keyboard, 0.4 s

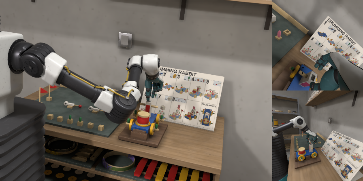R 113 509 1438, 1 100 0, 30 0 95, 41, tips 15 19 124, 24 75 125, 6 75 125, -10 40 66, -21 39 60. Base. Camera 690, 3 32 95, 100 -9 0

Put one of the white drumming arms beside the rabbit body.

> a14 f21 w54 i2 e7
